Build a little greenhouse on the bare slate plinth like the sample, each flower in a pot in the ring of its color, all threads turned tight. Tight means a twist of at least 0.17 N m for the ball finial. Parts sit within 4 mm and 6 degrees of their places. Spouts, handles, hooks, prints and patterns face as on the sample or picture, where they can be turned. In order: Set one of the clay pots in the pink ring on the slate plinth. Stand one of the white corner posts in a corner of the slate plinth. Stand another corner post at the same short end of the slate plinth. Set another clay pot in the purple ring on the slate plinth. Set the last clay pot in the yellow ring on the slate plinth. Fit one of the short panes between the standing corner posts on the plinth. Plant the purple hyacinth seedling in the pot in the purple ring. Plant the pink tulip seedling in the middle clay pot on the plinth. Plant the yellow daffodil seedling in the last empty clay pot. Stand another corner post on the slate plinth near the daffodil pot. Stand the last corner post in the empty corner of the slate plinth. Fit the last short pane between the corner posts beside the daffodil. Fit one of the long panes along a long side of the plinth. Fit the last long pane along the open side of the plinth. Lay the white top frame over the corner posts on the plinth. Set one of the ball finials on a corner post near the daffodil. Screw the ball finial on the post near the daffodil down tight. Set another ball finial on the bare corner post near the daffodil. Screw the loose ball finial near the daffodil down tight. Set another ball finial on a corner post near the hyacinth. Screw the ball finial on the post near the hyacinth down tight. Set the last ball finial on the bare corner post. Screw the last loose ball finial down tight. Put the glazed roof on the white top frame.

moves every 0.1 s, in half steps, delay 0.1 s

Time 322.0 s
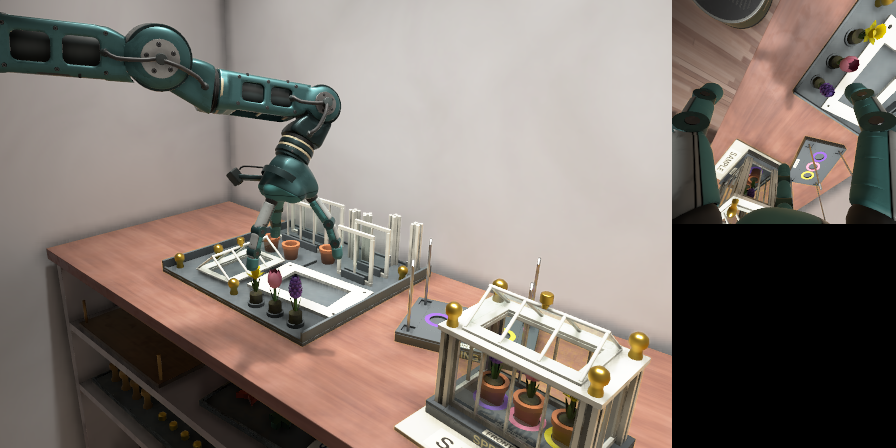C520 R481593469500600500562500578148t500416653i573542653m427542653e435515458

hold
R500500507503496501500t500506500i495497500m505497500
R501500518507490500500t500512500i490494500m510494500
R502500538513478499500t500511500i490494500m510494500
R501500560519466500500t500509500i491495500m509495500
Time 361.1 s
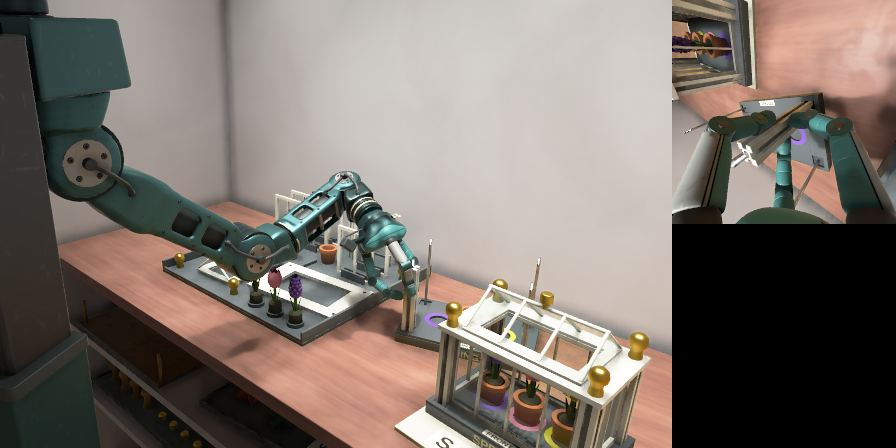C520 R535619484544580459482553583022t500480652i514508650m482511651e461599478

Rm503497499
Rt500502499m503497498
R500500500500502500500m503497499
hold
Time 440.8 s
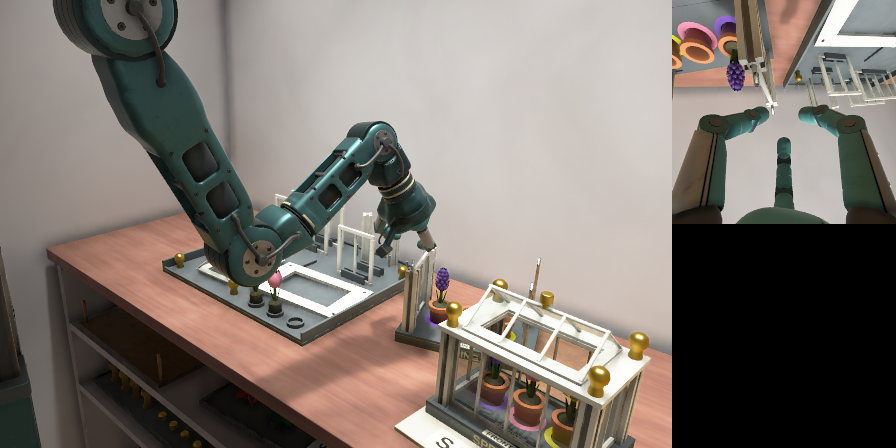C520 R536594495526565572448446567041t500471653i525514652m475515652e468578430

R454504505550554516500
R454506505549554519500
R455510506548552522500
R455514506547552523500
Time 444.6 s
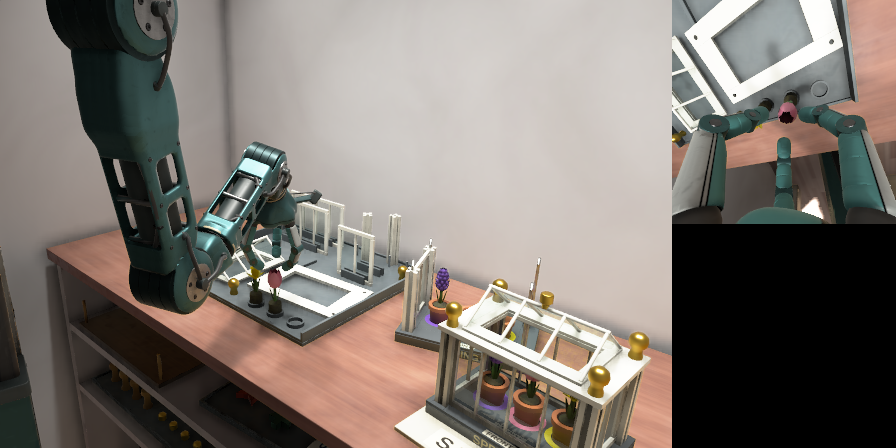C520 R472614502500599514496514401041t500471653i525514652m475515652e445584421

R499564498
R499554498
R500538500
R500524500
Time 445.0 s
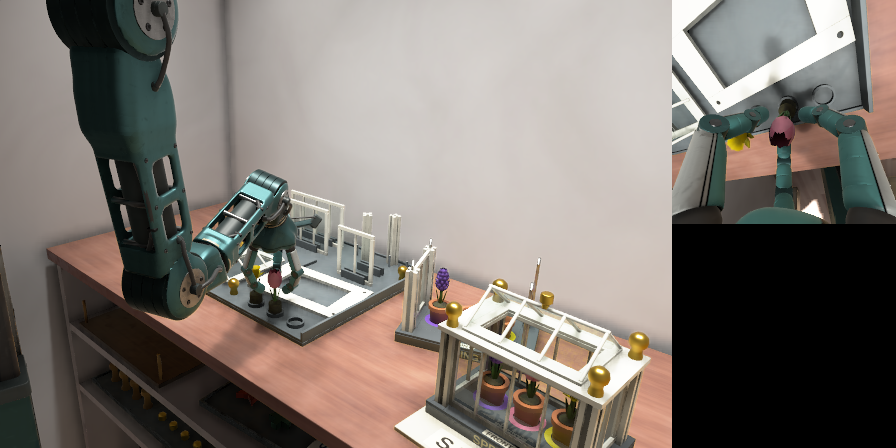C520 R472626502500599514496514401041t500471653i525514652m475515652e444585417

R500512500
hold
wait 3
Rt500505500i496498500m504498500
hold
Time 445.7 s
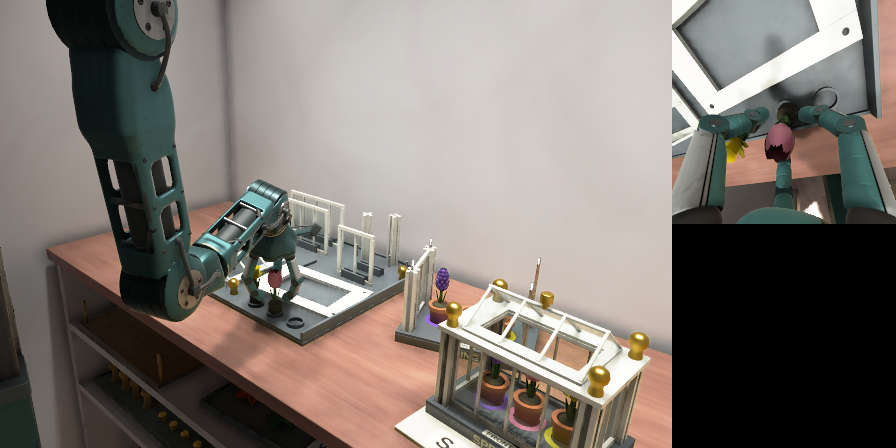C520 R472630502500599514496514401041t500471653i525514652m475515652e444585417

Rt500505500i496498500m504498500
Rt500505500i496498500m504498500
Rt500505500i496498500m504498500
Rt500505500i496498500m504498500
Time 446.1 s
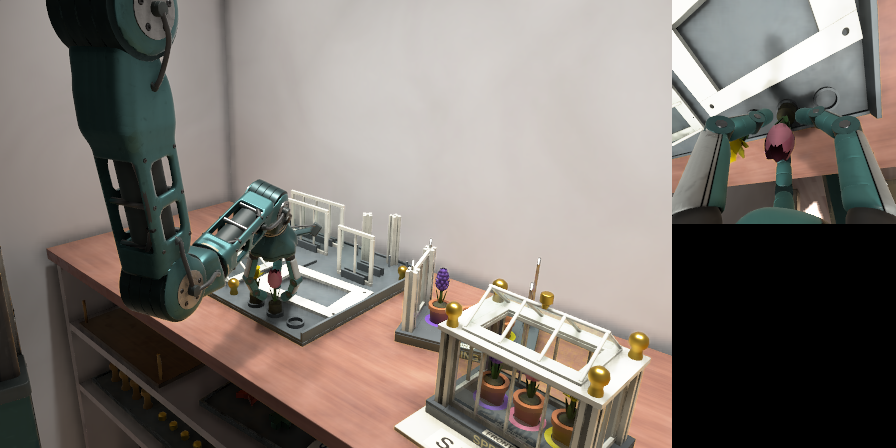C520 R472630502500599514496514401031t500477653i521512652m479512652e444585417

Rt500505500i496498500m504497500
Rt500505500i496498500m504497500
Rt500505500i496497500m504497500
Rt500505500i496497500m505497500
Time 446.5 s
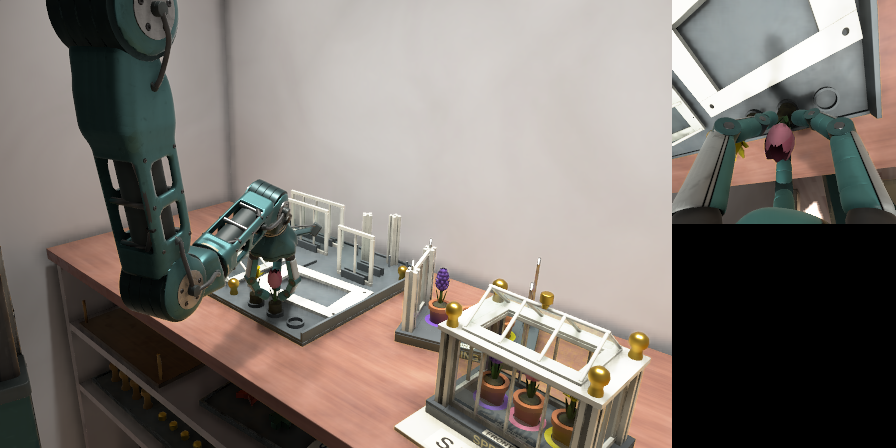C520 R472630502500599514496514401020t500483653i516509653m484510653e444585417

Rt500505500i496497500m505497500
Rt500506500i495497500m505497500
Rt500503498i496498498m504498498
Rt500503497i495497496m505497496
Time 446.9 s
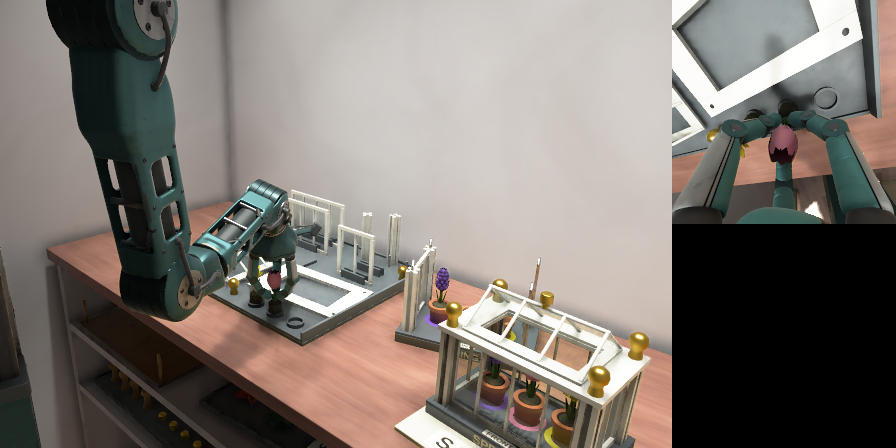C520 R472630502500599514496514401012t500488654i513508653m487508654e444585417

R502494499
R504482500i496498497m504498497
R518464499500502500500i496498498
R536448494500506500500
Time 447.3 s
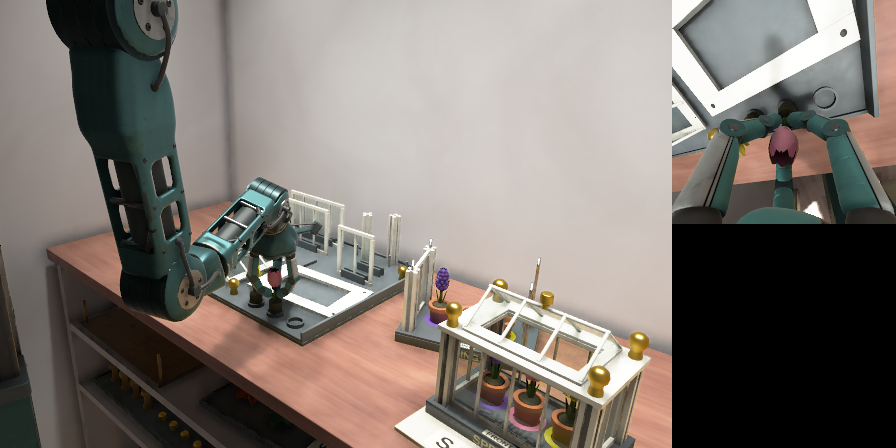C520 R472628502500599514496514401011t500488652i513507652m487507652e444585417

R560438491500508500500
R582440488500510500500
R597442486500510500500
R600446484500512500500
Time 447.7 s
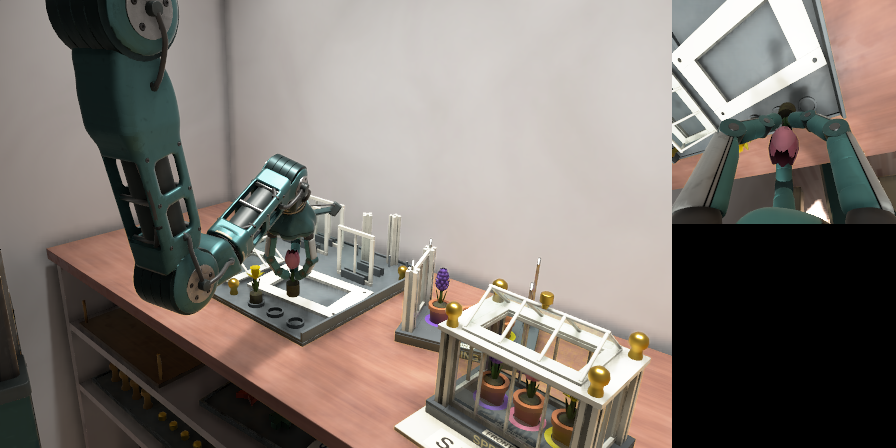C520 R483616500501599515490515402011t500488652i513507652m487508652e448584422

R600446484499512498500
R598448485499512498500
R600446484499512498500
R600446484500512500500
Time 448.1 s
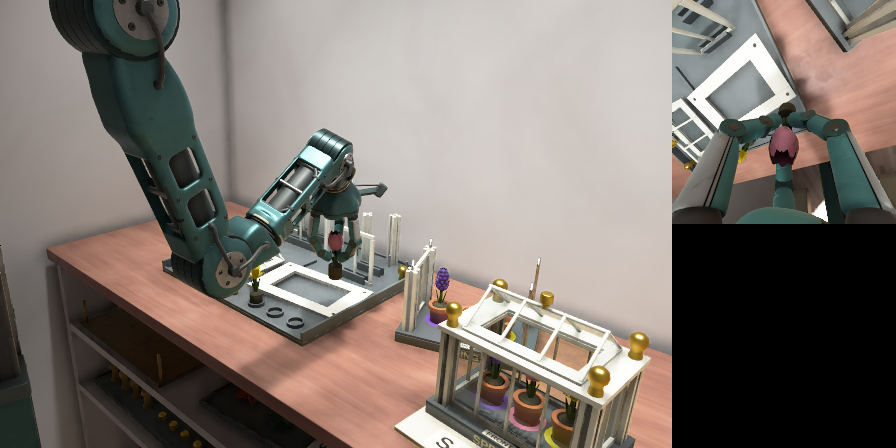C520 R504605497502599515482515403011t500488652i513507652m487508652e459581429

R600448484500510500500
R600448484500510500500
R603450484499512498500
R605458483499514498500
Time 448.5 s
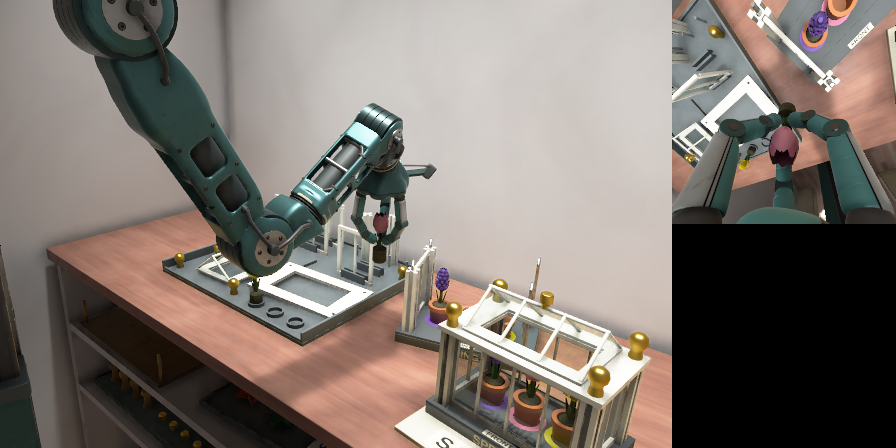C520 R525594493503599515475515404011t500488652i513507652m487508652e474574434

R605478483500514500500
R606504482500512500500
R605528483501512497500
R597548483501512497500
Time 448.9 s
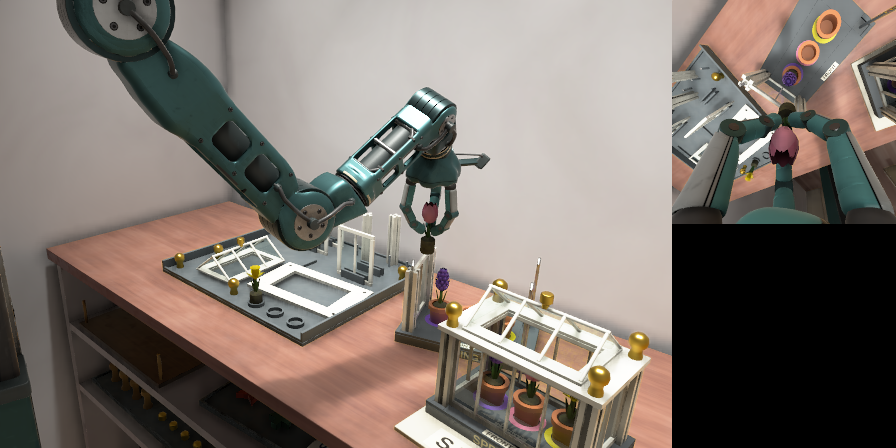C520 R548589490504599514466514407011t500488652i513507652m487508652e488565436

R578566485501510497500
R553582491501506497500
R532584495501504497500
R520574497
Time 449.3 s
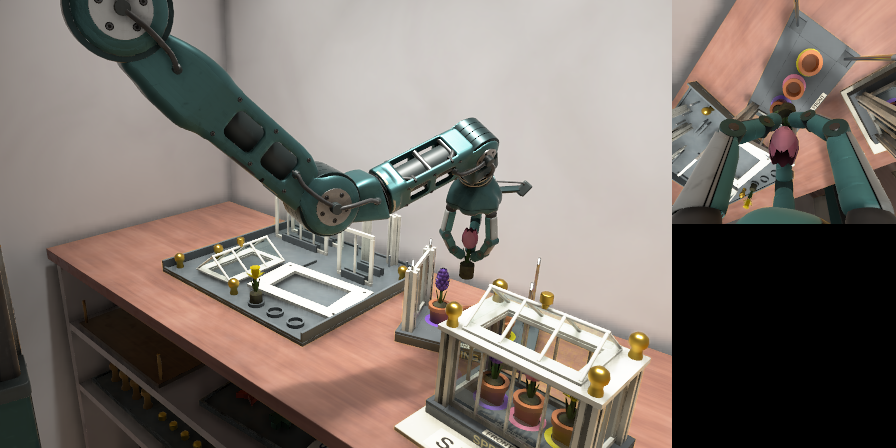C520 R565602486505599514459515410011t500488652i513507652m487508652e496559435

R511556498
R506536499500502500500
R502520499
hold
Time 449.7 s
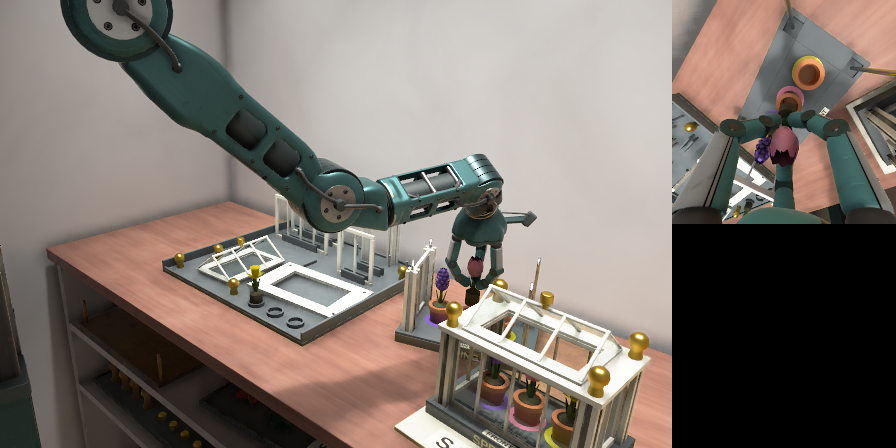C520 R568614486506599513458514410011t500488652i513507652m487508652e497558435

R500502500
hold
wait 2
R499502503497500499500
R498506504493500500500
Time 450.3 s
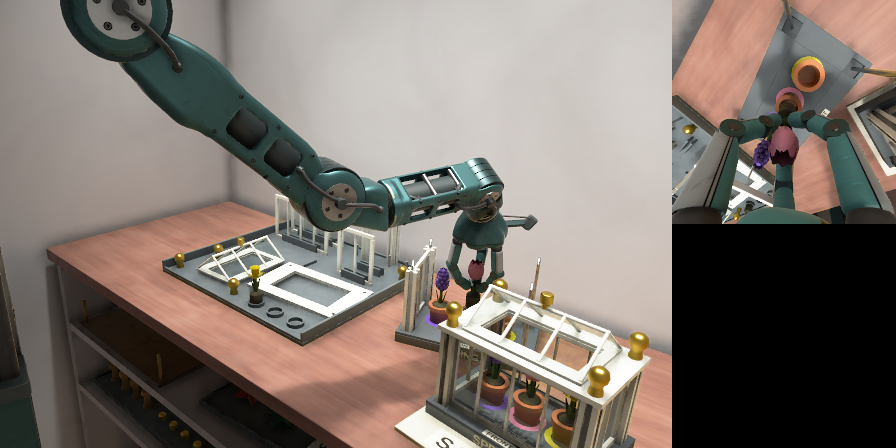C520 R568615486506599513458515410011t500488652i513507652m487508652e497558435

R499508505491500501500
R499512505491500501500
R500522504494500501500
R501532502
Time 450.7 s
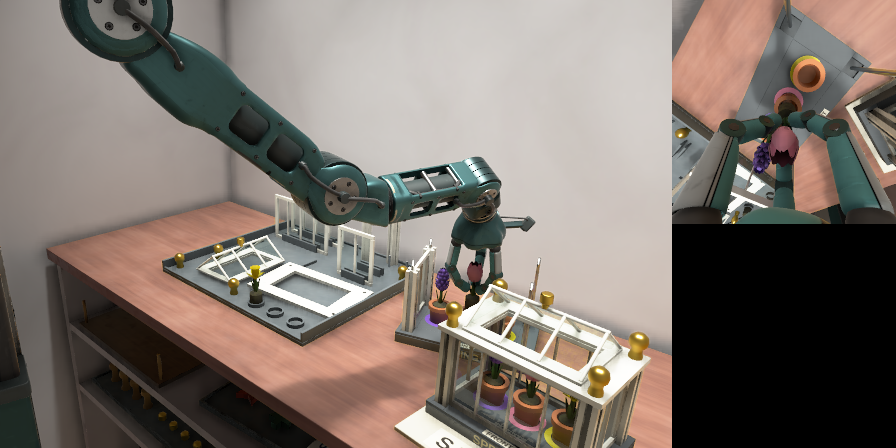C520 R568617487505600508458510410011t500488652i513507652m487508652e498556437

R500532500
R500526500
R500520500
R500514500
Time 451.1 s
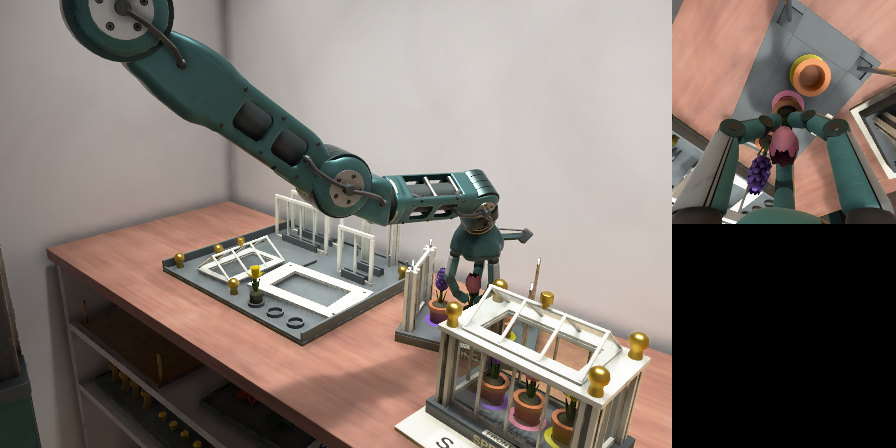C520 R568623487505600507458508410011t500488652i513507652m487508652e500554438

hold
hold
hold
R500504500
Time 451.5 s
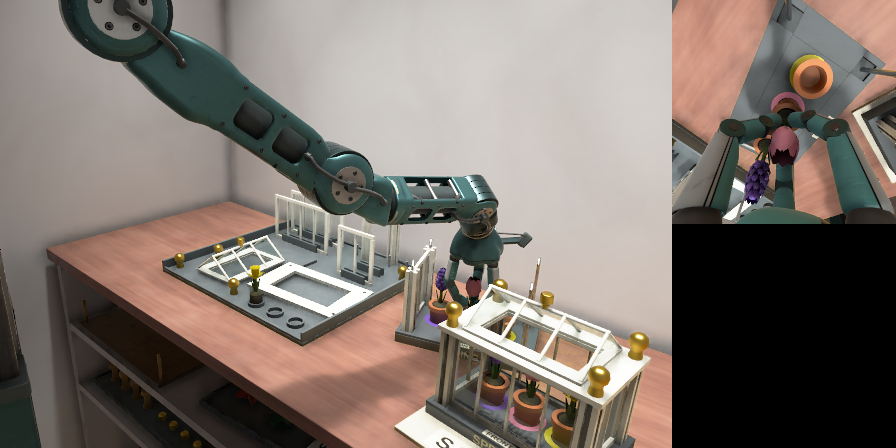C520 R568625487505600507458508410011t500488652i513507652m487507652e500553438

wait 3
Rt500501499i498499499m502499499
Rt500499500i499500500m501500500
Ri501501500m499500500
Rt500498500i502501500m498501500
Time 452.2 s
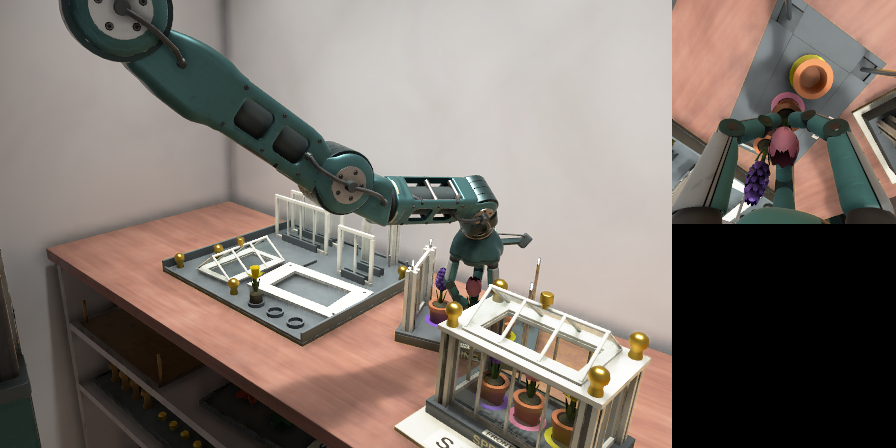C520 R568625487505600507458508410012t500487652i513508652m487507652e500553438

Rt500498500i502501500m498501500
Rt500497500i503502500m497502500
Rt500490500i507504500m492504500
Rt500487500i510505500m490506500
Rm492504500
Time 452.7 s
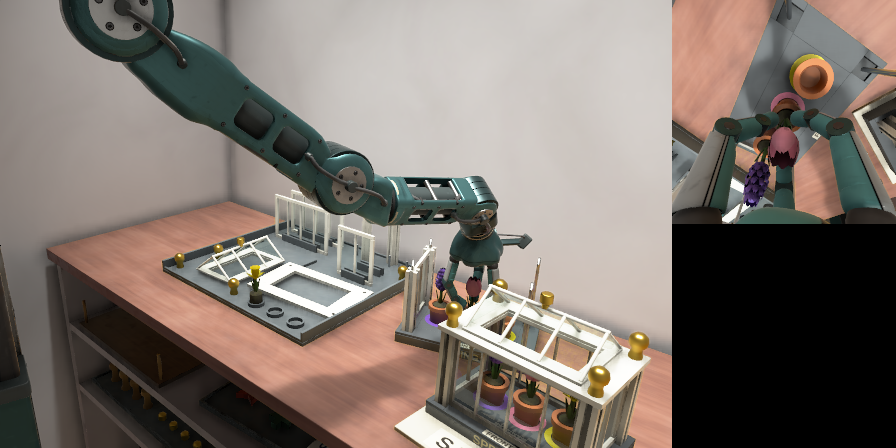C520 R568625487505600507458508410021t500482652i517510652m483510652e500553438

hold
Rm498501501
hold
hold
hold
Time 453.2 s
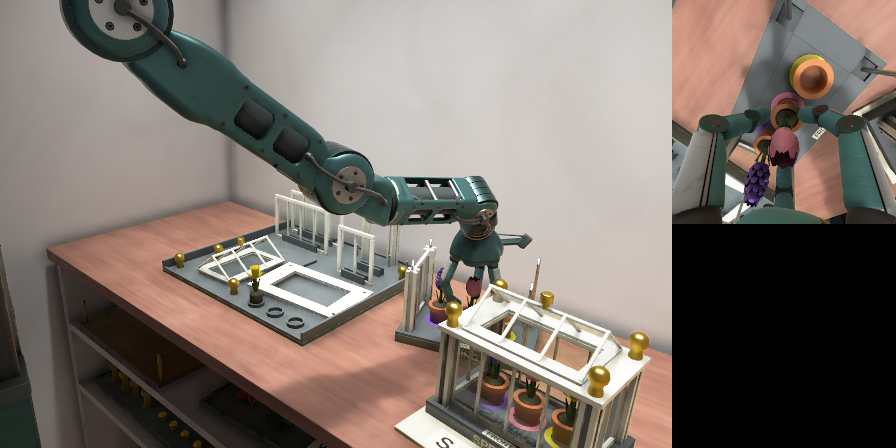C520 R568625487505600507458508410040t500472652i525514652m475514653e500553438

R500488500
R498472501
R497448499
R494430501
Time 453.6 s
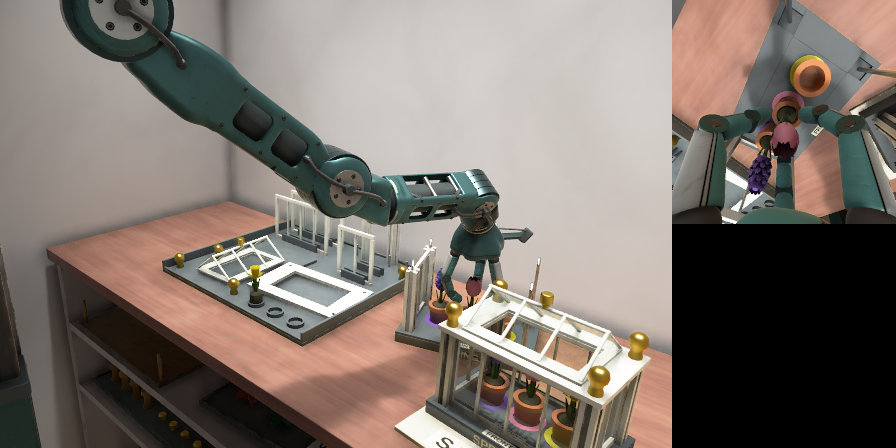C520 R568621487505600507458508410040t500472652i525514652m475514653e499554438

R488414503498498501500
R474414507498496501500
R449434512498492501500
R424458518498490501500
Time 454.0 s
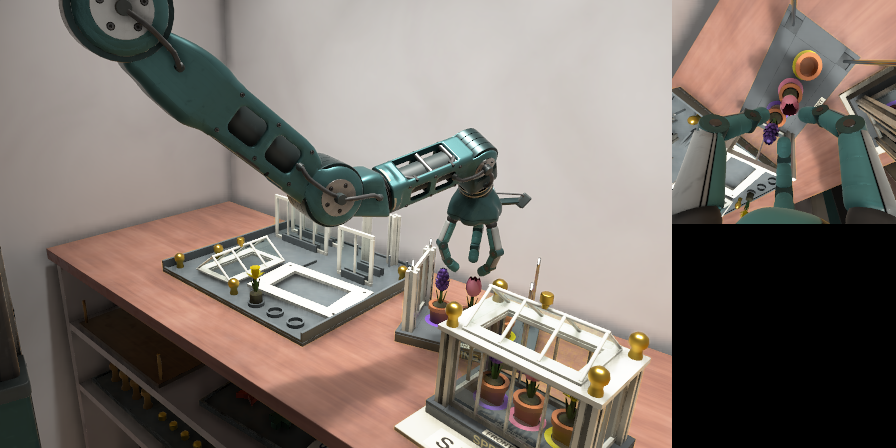C520 R564604488505600507459508409040t500472652i525514652m475514653e497557438

R406480522497488502500
R396492526497486502500
R392500526497484502500
R392504526497486502500
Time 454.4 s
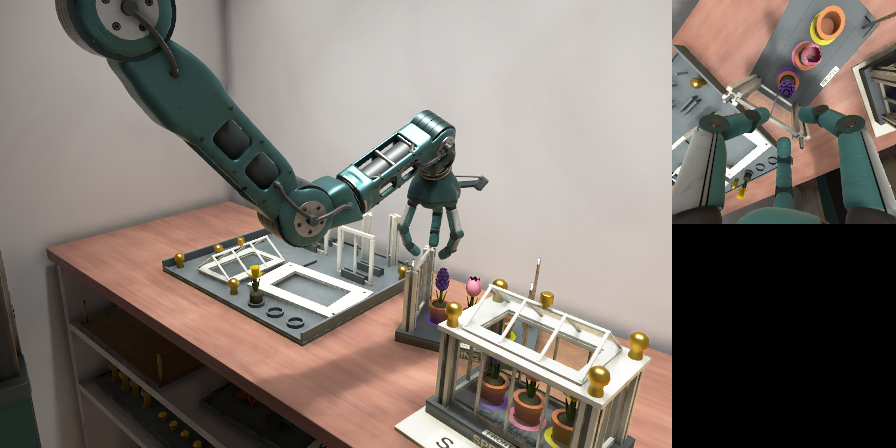C520 R544600493504600505468506405040t500472652i525514652m475514653e486566438

R393508525497486502500
R393514525499486503500
R395520524499486503500
R395522524497486502500
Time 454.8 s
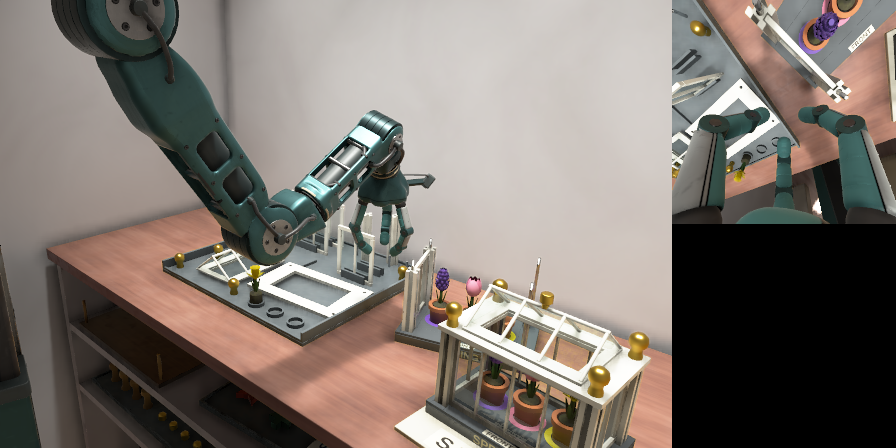C520 R521602498503600504478505403040t500472652i525514652m475514653e473573438

R395520524497486502500
R393520525498486501500
R396522526499486503500
R393522525498486504500
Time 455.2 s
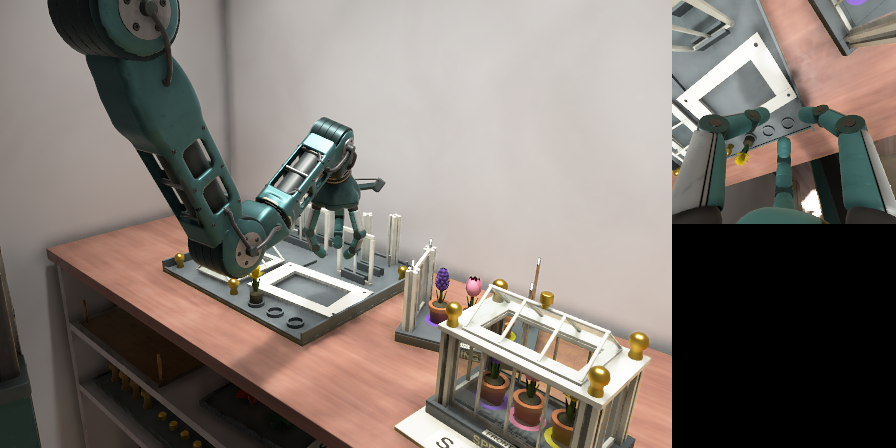C520 R499607503502600502488503401040t500472652i525514652m475514653e462578436

R395522524497486502500
R397520523498486501500
R402520524498486501500
R410518522498488501500
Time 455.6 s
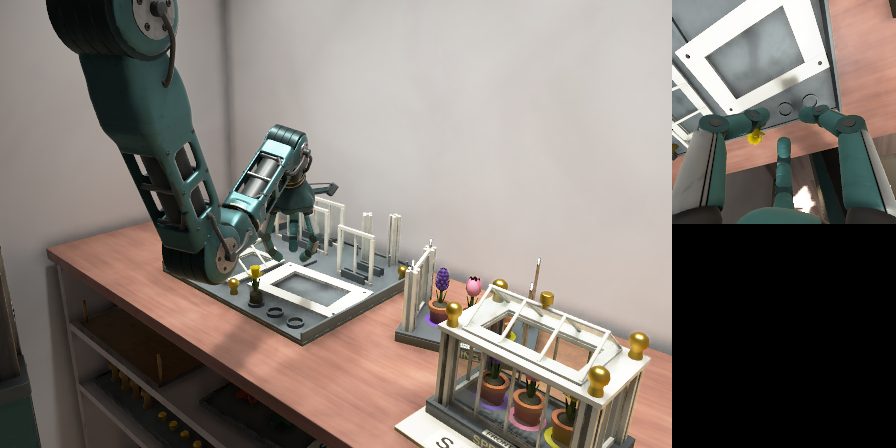C520 R477611508501600501498501400040t500472652i525514652m475514653e453580435

R426514517499490503500
R442512512499492503500
R460510508
R475506506500496500500
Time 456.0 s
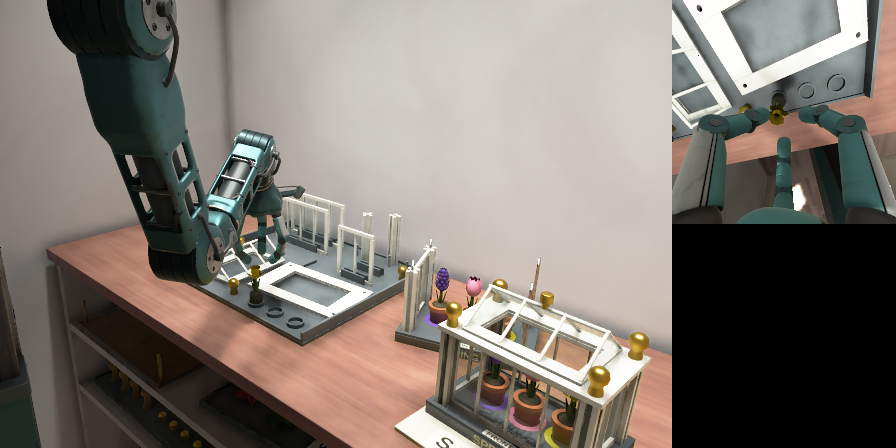C520 R463614511500600499505499400040t500472652i525514652m475514653e448581435

hold
hold
hold
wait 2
R498510501
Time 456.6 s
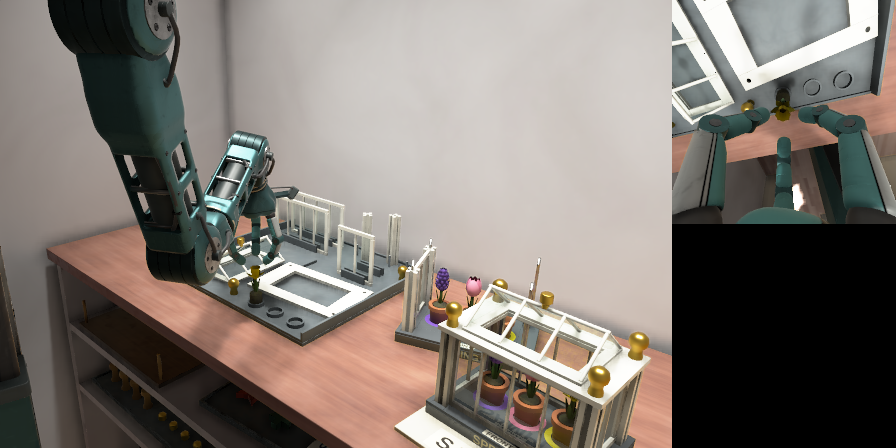C520 R461615512500600500506500400040t500472652i525514652m475514653e447581435

R499522503501502502500
R498538501
R500550500
R500552500
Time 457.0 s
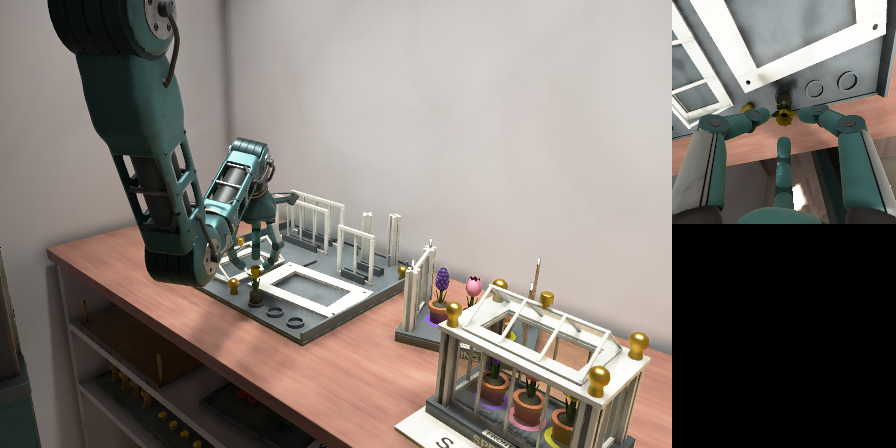C520 R460619512499600500505500400040t500472652i525514652m475514653e446581434

R500544500
R500530500
R500520500
hold
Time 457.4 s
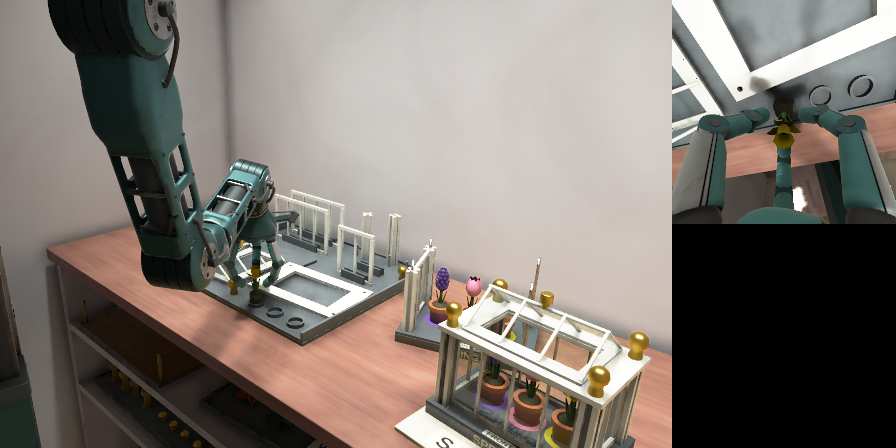C520 R460628512499600500505500400040t500472652i525514652m475514653e446582432

hold
hold
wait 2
Rt500504501i496498501m505497500
hold
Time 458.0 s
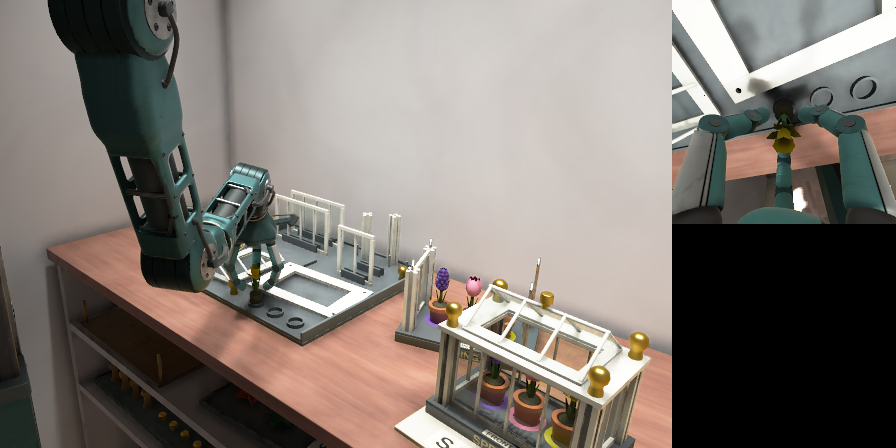C520 R460629512499600500505500400040t500472652i525514652m475514653e446582431

Rt500504500i496498500m505497500
Rt500506500i495497500m505497500
Rt500506500i495497500m505497500
Rt500505500i495497500m505497500
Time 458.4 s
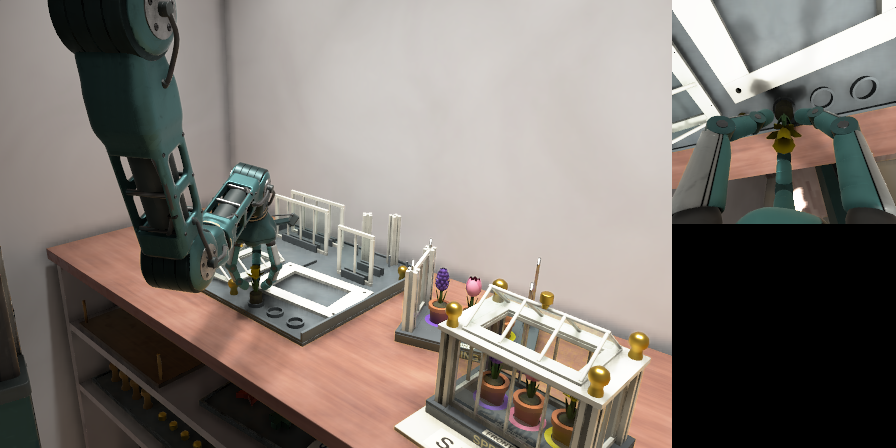C520 R460629512499600500505500400027t500478653i520511653m481511653e446582431

Rt500505500i495497500m505497500
Rt500505500i495497500m505497500
Rt500505500i495497500m505497500
Rt500505499i494497499m506497499
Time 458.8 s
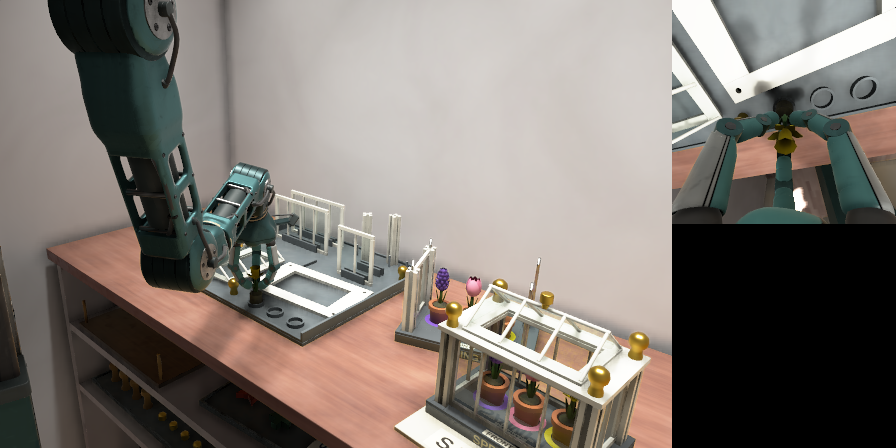C520 R460629512499600500505500400015t500485653i514508653m487508653e446582431

Rt500502499i496497498m504498498
Rt500503498i494497496m505497496
R500498500
R500490500i495497497m505497497
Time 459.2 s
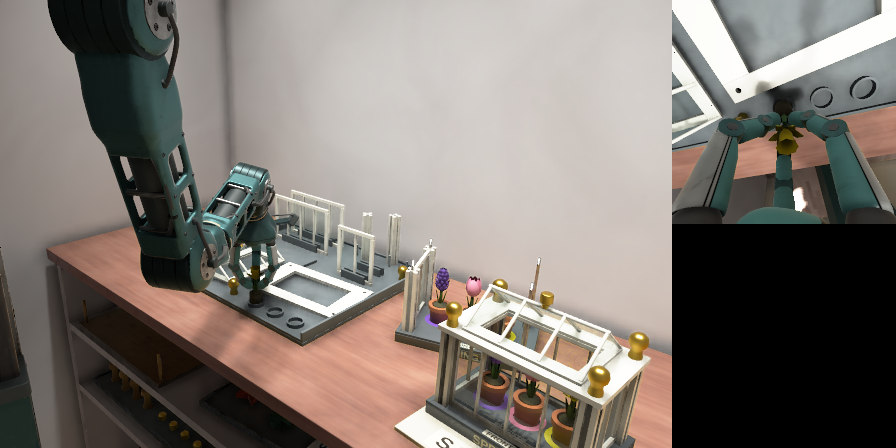C520 R460629512500600500505500400012t500486652i513508653m488507653e446582431

R500484500t500502499
R500484500
R500490500
hold
